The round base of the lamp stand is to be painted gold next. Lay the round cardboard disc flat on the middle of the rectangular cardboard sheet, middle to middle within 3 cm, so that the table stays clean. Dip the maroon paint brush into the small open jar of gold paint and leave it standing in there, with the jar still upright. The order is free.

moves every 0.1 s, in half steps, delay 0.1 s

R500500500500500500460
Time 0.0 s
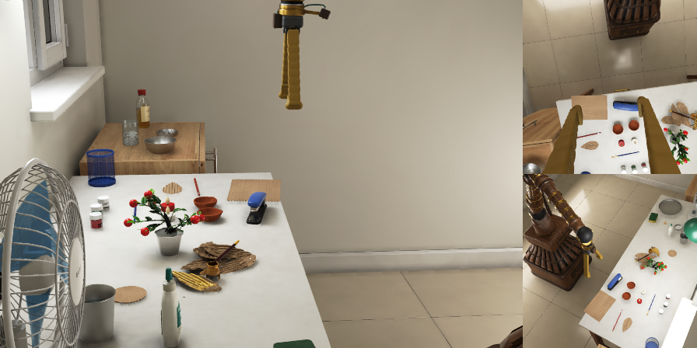C516 R522580694499600500508500400140

R500502490499502502460
R496504475499504504460
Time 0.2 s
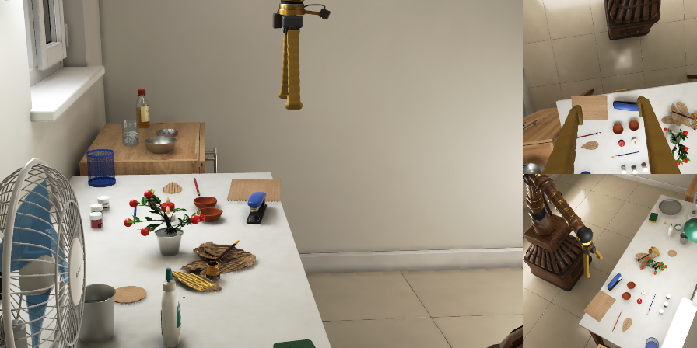C516 R522580693499600500507500400140

R491508448497510510500
R488514422495516516500
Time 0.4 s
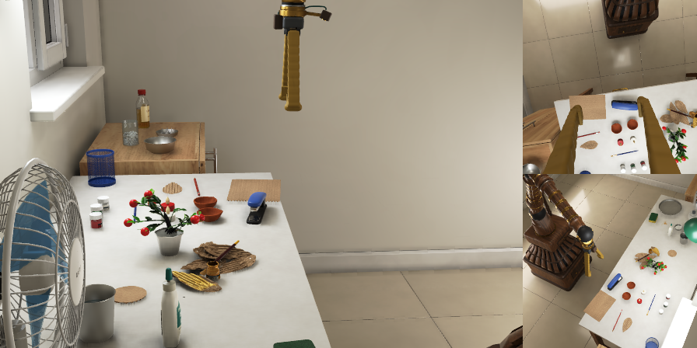C516 R521581690497600500505500400136

R487520403495518521460
R484520394492520521460
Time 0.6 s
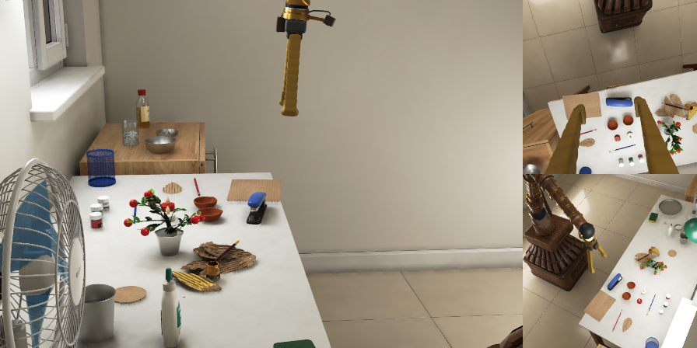C516 R520583681491600499499499400120

R481520391489522522460
R479522390488522523460
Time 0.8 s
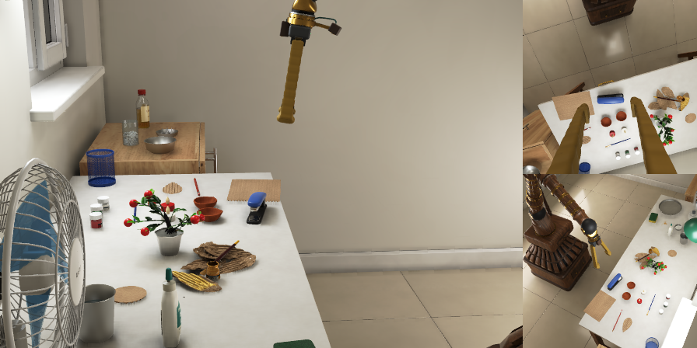C516 R518585669484599497491496400102

R479522390488522523460
R478522392486522522460
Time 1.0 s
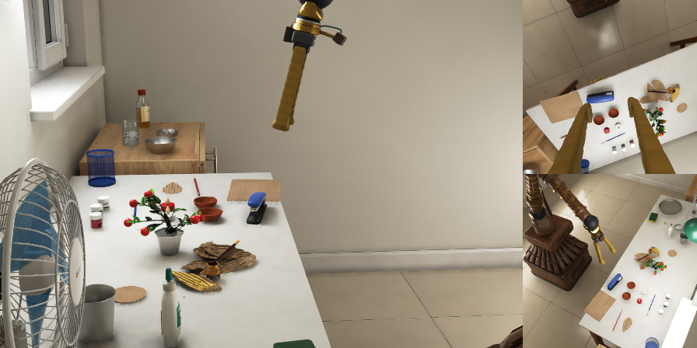C516 R516588658475597496484491402089

R475522392485522521460
R474522394483522520460
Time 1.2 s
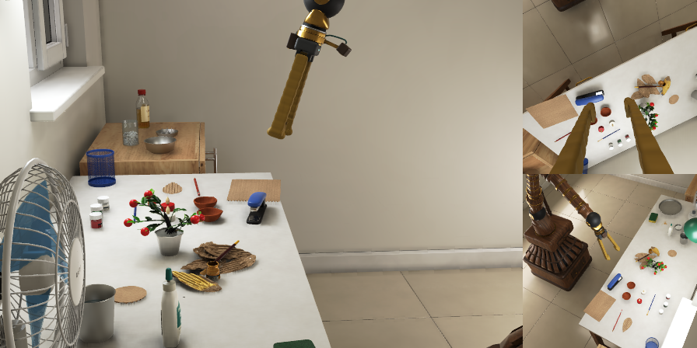C516 R513590646468594494476486404071

R471524394484522518500
R469526393484522518500
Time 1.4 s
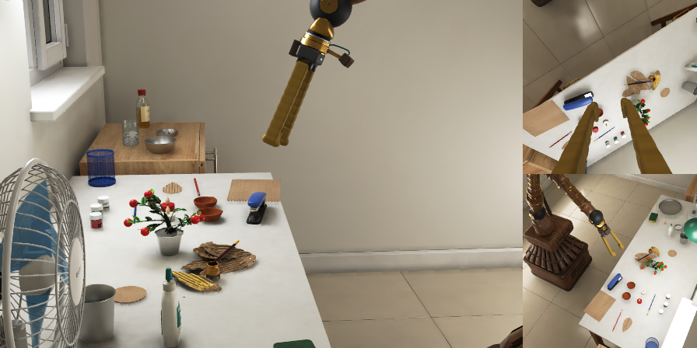C516 R511593635461592492469479407053

R468526395481522519500
R465526395481522519500
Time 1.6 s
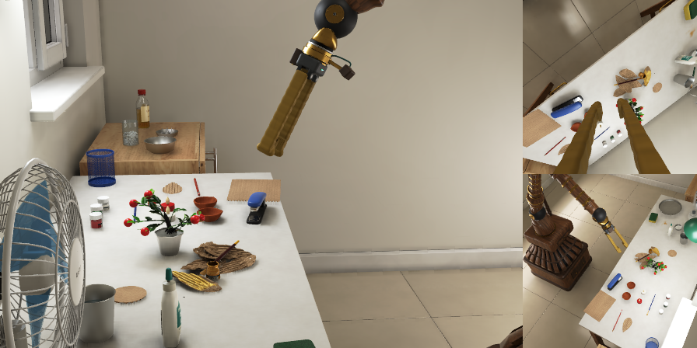C516 R507596623455589491463473411036

R462526397481522519500
R459528398481522519500
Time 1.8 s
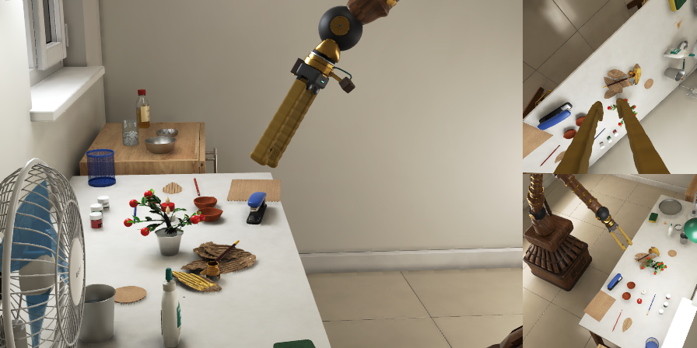C516 R504598612449585490458465416036

R458528399481522519500
R455530400480522517500
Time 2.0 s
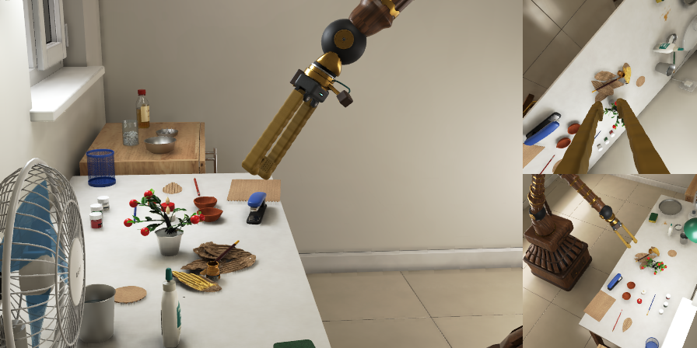C516 R499601602443581489454457423036

R448528402479522519500
R443530406480524520500
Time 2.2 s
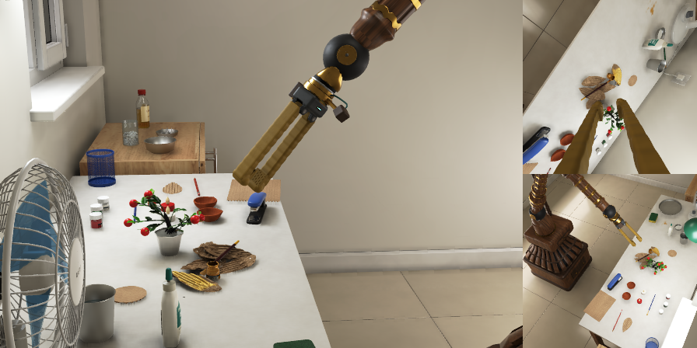C516 R493606590435576489450447432036

R437526404480524520500
R431526405479524519500
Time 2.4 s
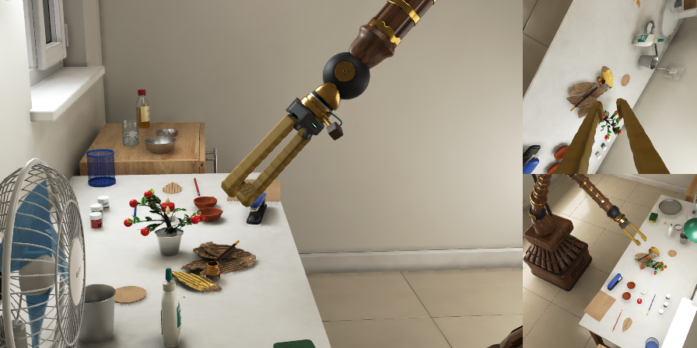C516 R489609583431572490448441438036

R426528411479522519500
R422532420479524522500
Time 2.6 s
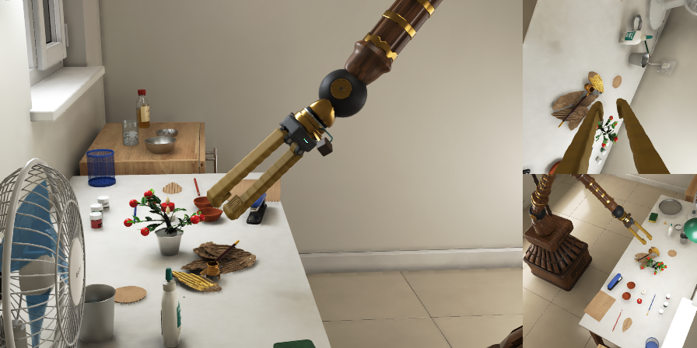C516 R481612574426567491447434448036

R417532431479524525500
R415534440479524525500
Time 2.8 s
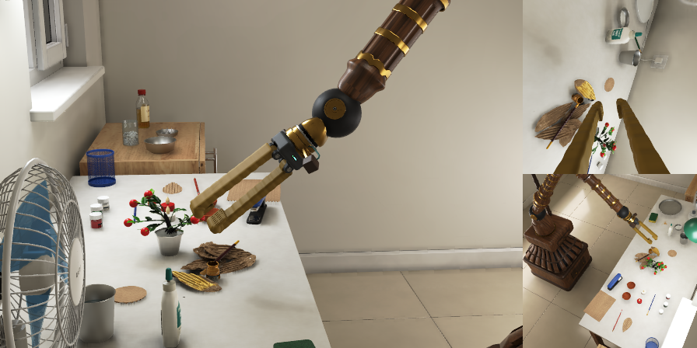C516 R473615565421561493447426457036

R411534452477524525500
R407534461478524526500
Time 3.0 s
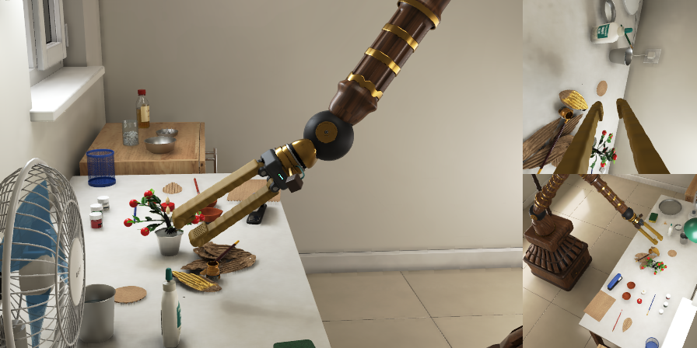C516 R464619559416554496450420468036

R407534471478524526500
R410532481480524527500
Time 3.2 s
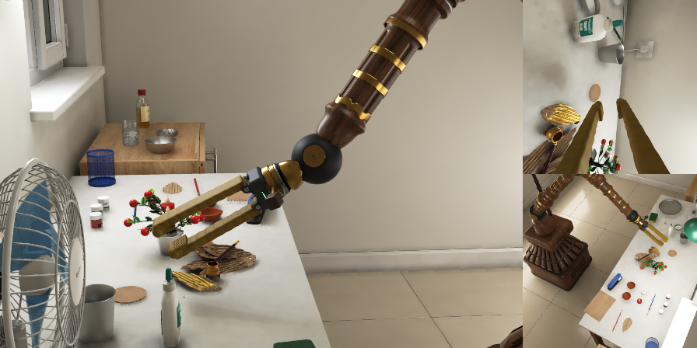C516 R452623555411545501456412481036

R414528492480524527500
R421524496481520526500
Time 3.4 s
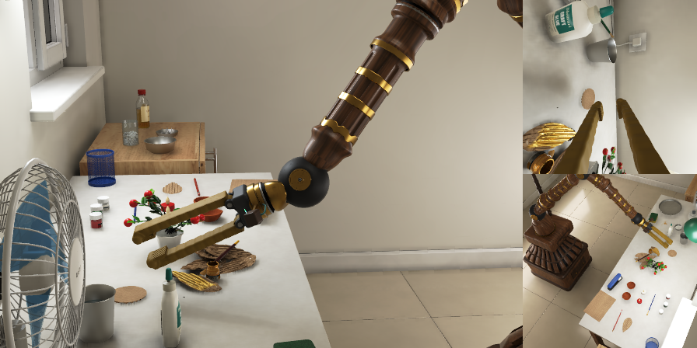C516 R445626554408539505461409489036

R437518501486516522500
R456514502490512517500
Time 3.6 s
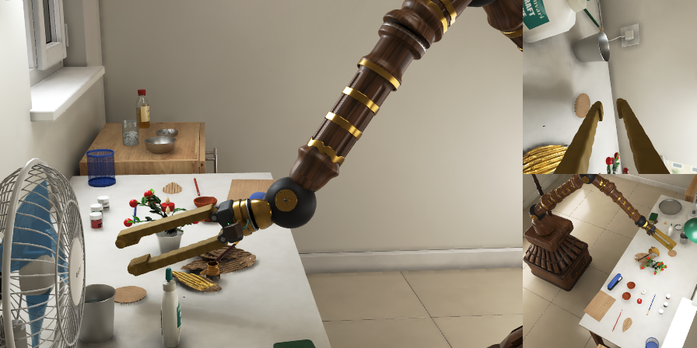C516 R437628554406532509467406498036

R472508501493508512500
R484504501
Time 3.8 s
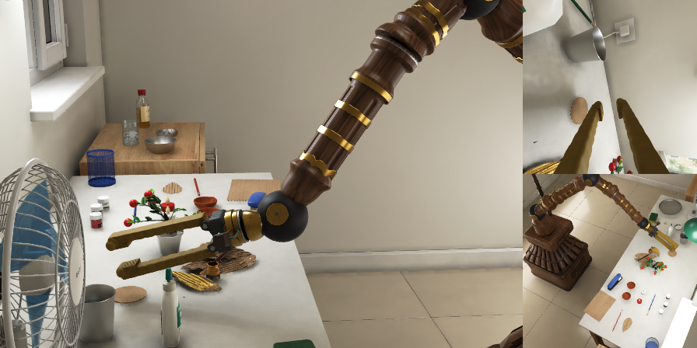C516 R433629554405528512472404502036

R492502501
hold
